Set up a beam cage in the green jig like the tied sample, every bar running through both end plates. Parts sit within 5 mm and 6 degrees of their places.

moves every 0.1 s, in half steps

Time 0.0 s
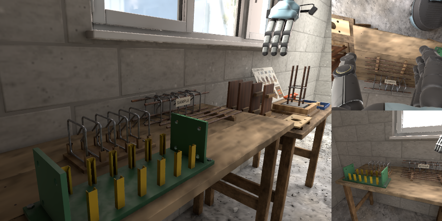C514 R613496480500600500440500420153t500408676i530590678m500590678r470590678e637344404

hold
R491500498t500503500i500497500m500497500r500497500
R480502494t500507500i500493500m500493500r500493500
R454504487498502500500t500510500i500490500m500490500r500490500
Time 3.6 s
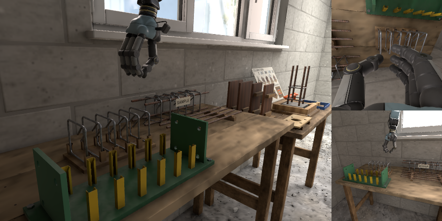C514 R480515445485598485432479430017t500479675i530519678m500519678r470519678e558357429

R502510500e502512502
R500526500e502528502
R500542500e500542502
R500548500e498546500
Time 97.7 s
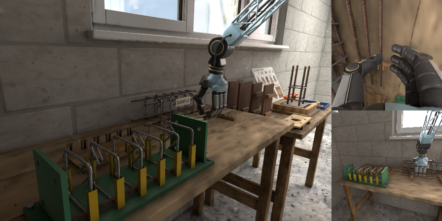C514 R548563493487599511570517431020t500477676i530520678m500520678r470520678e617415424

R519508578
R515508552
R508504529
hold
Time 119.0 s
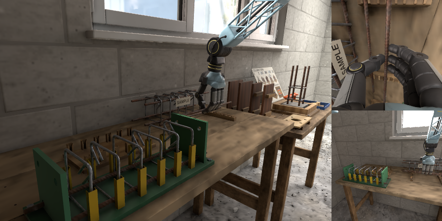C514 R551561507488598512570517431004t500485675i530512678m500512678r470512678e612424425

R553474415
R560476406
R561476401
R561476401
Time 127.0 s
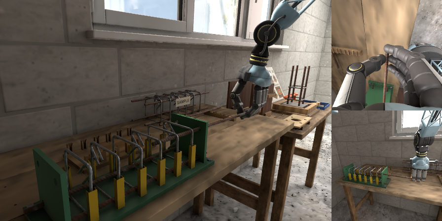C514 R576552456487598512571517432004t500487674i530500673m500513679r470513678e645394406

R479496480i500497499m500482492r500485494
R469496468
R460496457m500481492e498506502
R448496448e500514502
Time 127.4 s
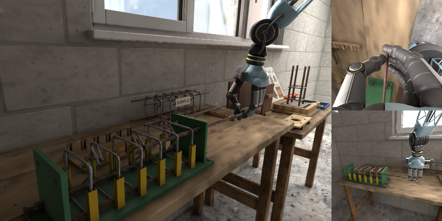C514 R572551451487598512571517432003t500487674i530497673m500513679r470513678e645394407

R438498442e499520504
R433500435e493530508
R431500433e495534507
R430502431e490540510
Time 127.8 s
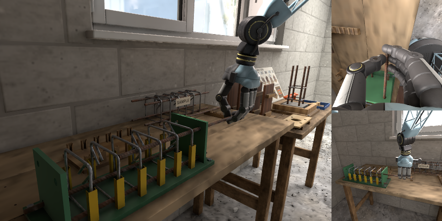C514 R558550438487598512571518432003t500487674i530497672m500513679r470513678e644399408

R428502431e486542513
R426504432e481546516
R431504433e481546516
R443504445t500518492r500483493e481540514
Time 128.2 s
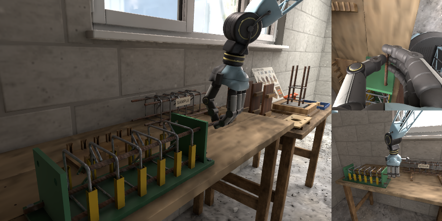C514 R544550424487598512571518432003t500488673i530497672m500514679r470514678e641407411

R454506459
R467506472
R475508479
R485508489
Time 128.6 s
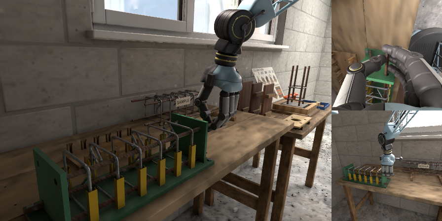C514 R538550417487598512571518432003t500488674i530497672m500514679r470514678e638411413

hold
hold
Rt500513494m500485494r500487495
Rt500504498m500495498r500495498
Rt500499500m500500501r500501500
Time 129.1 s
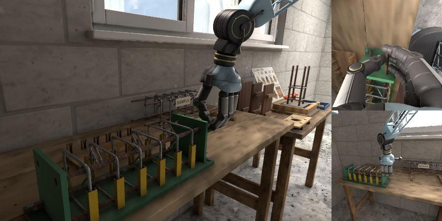C514 R537550416487598512571518432005t500487673i530497672m500515679r470515678e637411413

Ri500501500m500501500
R496506501t500499500i500502500
Rt500499500m500500499r500500499
Rt500497500i500505501m500502499r500502499
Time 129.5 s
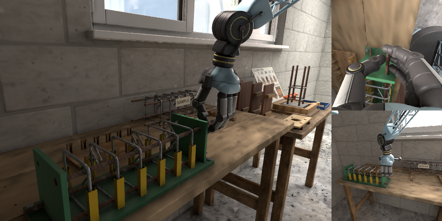C514 R536551416487598512571517431008t500486674i530497672m500516679r470517678e637412413

Rt500493501i500513503m500505499r500504499
Ri500520505m500505499r500504500
Rt500495501i500525505m500503499
R502500502t500498501i500518504m500500499r500500501
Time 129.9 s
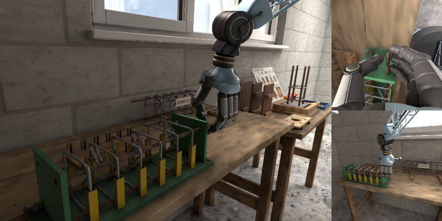C514 R536551417487598512571517431018t500480675i530519677m500521678r470521678e637412413

R510500508t500499501i500506502m500499500r500499500
R523498520t500499501i500498501
R542494536
R555492548e527456482
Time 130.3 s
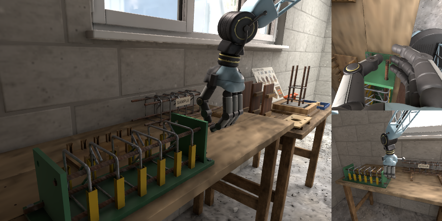C514 R542550422487598512571517431019t500478676i530520678m500520678r470520678e639409412

R550494553e519462486
R531498551e507474494
R502500536e491488506
R479500517
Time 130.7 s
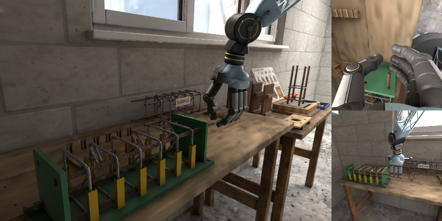C514 R548550430487598512570517431019t500478676i530520678m500520678r470520678e641403411

R465498489
R461498471
R466500466
R471500471
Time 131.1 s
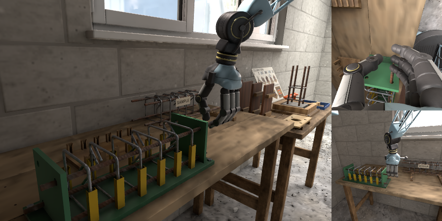C514 R540550426487598512571517431019t500478676i530520678m500520678r470520678e637406414

R485500485
hold
hold
hold
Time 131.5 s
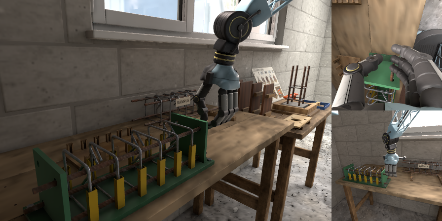C514 R538550424487598512571517431019t500478676i530520678m500520678r470520678e636407414

hold
R510500510t500499500i500501500m500501500r500501500
R519500523
R528502547500500502500
R528506572
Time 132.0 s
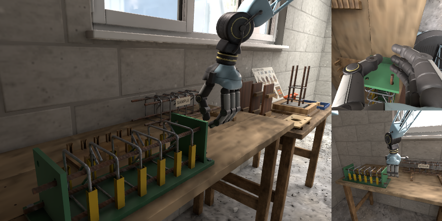C514 R542550429487598512571518431020t500478676i530520678m500521678r470520678e636404414

R511510592503500503500e486490509
R491516602505500505500e479510515
R482518608507500505500e471518518
R476522609507500505500
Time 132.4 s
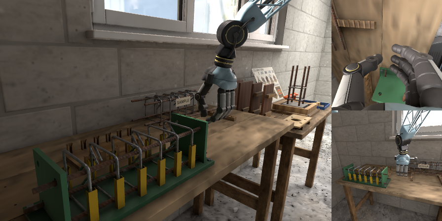C514 R542553449484598514570521432020t500477676i530521678m500521678r470520678e632404417

R475518612507500505500
R475516612508500507500
R476518609508500507500
R478518609508500507500
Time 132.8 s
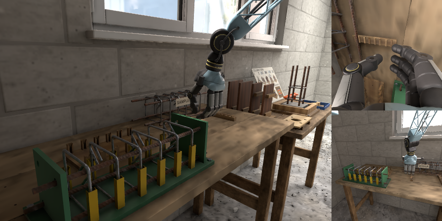C514 R537557472480596518569527433020t500477676i530521678m500521678r470520678e623408422

R476520609508500507500e468546513
R481520610507500505500e470560511
R489522611507500505500
R499524609
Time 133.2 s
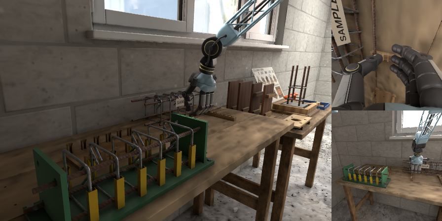C514 R532561495476595522568532434020t500477676i530521678m500521678r470520678e615419424

R508518603505502503500
R515518591
R518514566
R513510542
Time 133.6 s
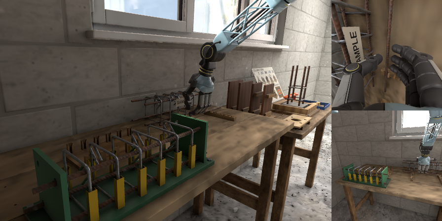C514 R534564514475594523567534434020t500477676i530521678m500521678r470520678e610431424

R506504519
R501502504502500500500
R500500500
hold
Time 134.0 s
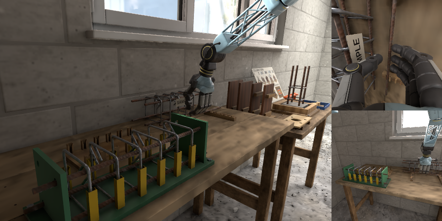C514 R535565516475594524568534435020t500477676i530521678m500521678r470520678e609433424

R502500500
R505506503
R510512510
R515524515
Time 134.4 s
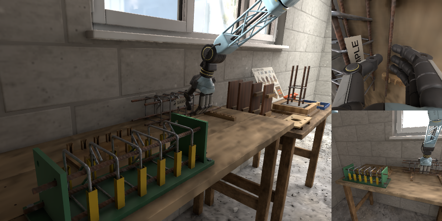C514 R536566517475594524568534435020t500477676i530521678m500521678r470520678e609435424

R516530517t500501500i500498500m500498500r500498500
R515530513t500505500i500494500m500495500r500495500
R510522510
R505512505i500494500m500495500r500495500
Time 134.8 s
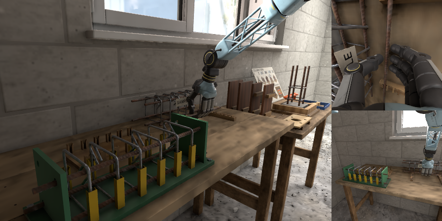C514 R539571520475594523568534435016t500479676i530518678m500518678r470518678e607441423

Rt500505500i500494500m500495500r500495500
Rt500499500i500494500m500495500r500495500
Rt500499500i500498500m500495500r500495500
Ri500500499m500494500r500499500
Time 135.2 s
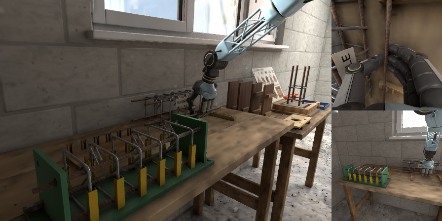C514 R539572521475594524568534435009t500481676i530512679m500512678r470512678e606442423

Rm500494500
Rt500506498i500495499m500498499r500497499
Rt500516494i500490497m500493496r500491497
Rt500525488i500485494m500488493r500487494
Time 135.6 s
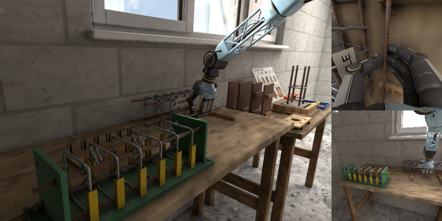C514 R539572521475594524568534435006t500482676i530511678m500511679r470511678e606442423

Rt500526487i500486494m500486493r500487494
R500496500i500485494r500487494
R500484500
R502470498
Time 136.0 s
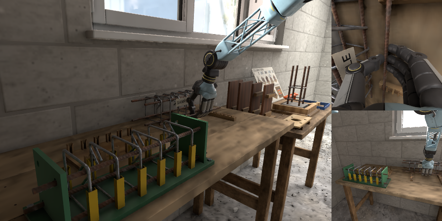C514 R539572521475594524567534435004t500483675i530510678m500510678r470510678e607441423

R508450488
R515440472498500498500
R528448451495500495500
R538464429492500493500
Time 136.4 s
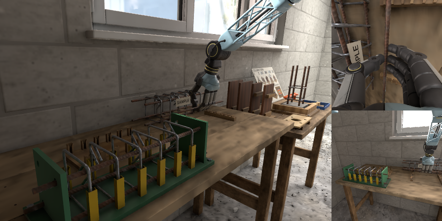C514 R542562516477595523568533434004t500483675i530510678m500510678r470510678e614429423

R549472412492500493500
R553470405492500493500
R556470400491500494500e564438474
R556472398488498492500
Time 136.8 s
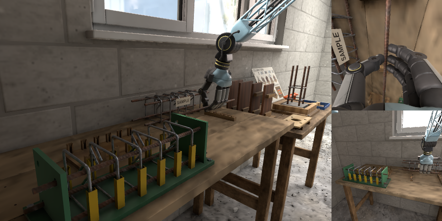C514 R553556497482596519569526433004t500483675i530510678m500510678r470510678e626414420

R552472399490498492500
R542474401491500494500
R516480404493500495500
R492486414493500495500
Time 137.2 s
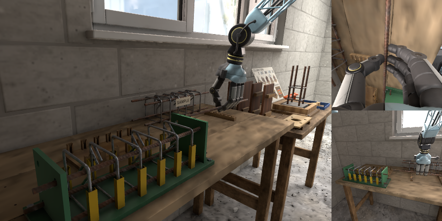C514 R561551477486598514570520431004t500483675i530510678m500510678r470510678e635402415

R475492438e496478501
R475496460
R486498481i500485493
hold
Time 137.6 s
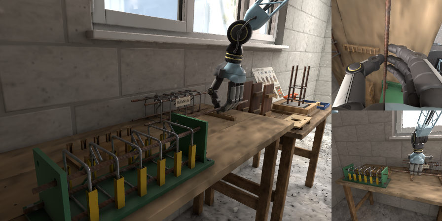C514 R557550467487598512570518431004t500483675i530510678m500510678r470510678e634399415

hold
hold
R494498493
R486500484
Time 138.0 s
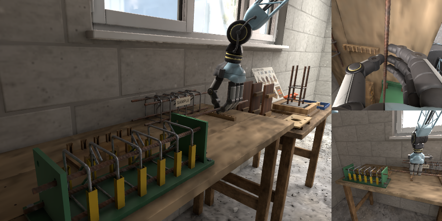C514 R557550467487598512570517431004t500483675i530510678m500510678r470510678e633399415

R477500476
R469498468
R458496456e489498506
R447496444e484504510
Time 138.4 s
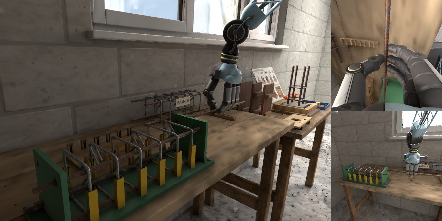C514 R552550462487598512570517431004t500483675i530510678m500510678r470510678e631398417

R440498437e480506512
R440498439e478510513
R442498441e484518510
R447498444
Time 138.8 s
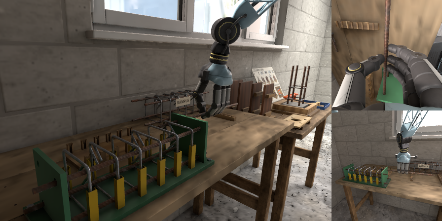C514 R539550448487599512570517431004t500483675i530510678m500510678r470510678e627401419

R448496446
R446498448t500524489i500484493
R448500448
R452498449
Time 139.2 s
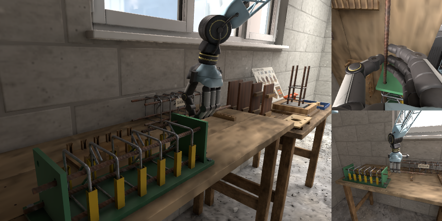C514 R528550437487598512570517431004t500483675i530510678m500510678r470510678e622404422

R463498459e487522507
R474500473t500518492i500488494m500490495r500490496
R487500486t500506498i500496499m500496499r500497499
Rt500499500i500501500m500501500r500501500
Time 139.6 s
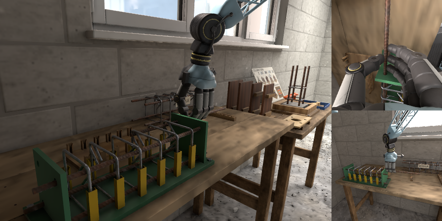C514 R522550431487598512570517431005t500482675i530510678m500510678r470510678e620408423

hold
Ri500501500m500501500r500501500
Rt500500499m500501500r500501500
Rt500498500i500503500m500503500r500503500
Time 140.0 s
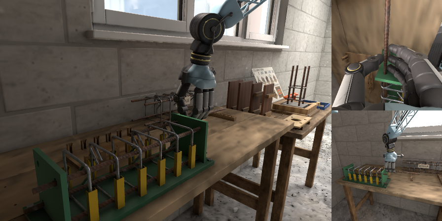C514 R522550431487598512571517431009t500481676i530512679m500512678r470512678e620408423

Rt500494499i500508499m500508499r500508499
Rt500493500i500510499r500507500
Rt500496500i500507500m500506500
Rt500499500i500503500
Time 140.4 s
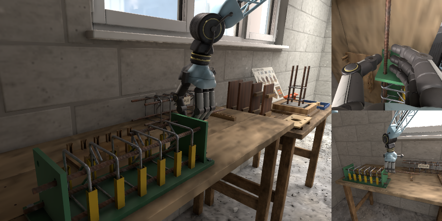C514 R522550431487598512571517431021t500475675i530520678m500519678r470519678e620408423

Rt500502500
Rr500501500
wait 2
R508500509
R518500519
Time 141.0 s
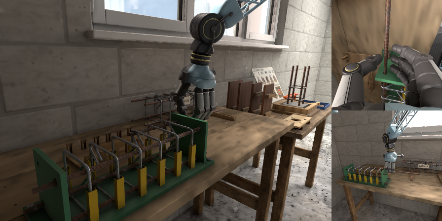C514 R522550431487598512571517431020t500477675i530521678m500520678r470520678e620407423

R535500538
R550500553e528480486
R563502566
R571502573
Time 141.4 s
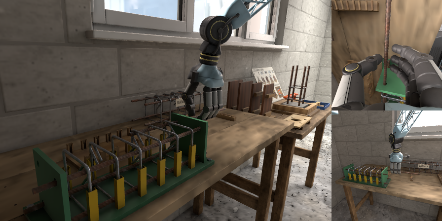C514 R532551441487598512571517431020t500477675i530521678m500520678r470520678e625404420

R574498576e522472487
R574502576e524482487
R574502576e524486487
R573504574e522494487
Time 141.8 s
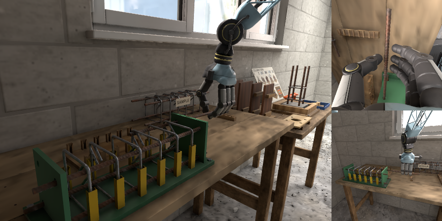C514 R547551457487599511571517431020t500477675i530520678m500520678r470520678e629399418

R568500571e522498487
R558500561e522502487
R542500544
R526500527
